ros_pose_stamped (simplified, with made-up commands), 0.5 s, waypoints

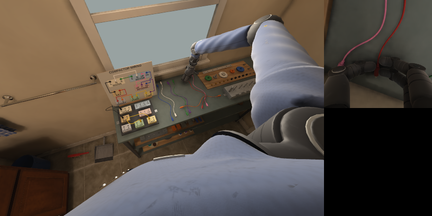R 855 -548 863, 7 4 -100, -42 91 0, 6, tips 0 -16 159, 15 12 159, -15 13 160. Base. Head -19 58. Camera 123 -31 1735, 49 -17 -85, -33 -94 0
pose: {position: {x: 0.8553, y: -0.5482, z: 0.8628}, orientation: {x: -0.216, y: 0.976, z: 0.010, w: 0.038}}
gripper: {position: 0.0059}
thumb: {thumb_x: 0.0000, thumb_y: -0.0163, thumb_z: 0.1588}
index: {index_x: 0.0152, index_y: 0.0116, index_z: 0.1594}
middle: {middle_x: -0.0152, middle_y: 0.0126, middle_z: 0.1601}
base: {forward: 0.0000, left: 0.0000, turn_left: 0.000}
head: {pan: -0.335, tilt: 1.017}

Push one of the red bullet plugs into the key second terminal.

pose: {position: {x: 0.8553, y: -0.5483, z: 0.8622}, orientation: {x: -0.216, y: 0.976, z: 0.010, w: 0.039}}
gripper: {position: 0.0046}
thumb: {thumb_x: 0.0000, thumb_y: -0.0183, thumb_z: 0.1588}
index: {index_x: 0.0152, index_y: 0.0035, index_z: 0.1599}
middle: {middle_x: -0.0152, middle_y: 0.0136, middle_z: 0.1601}
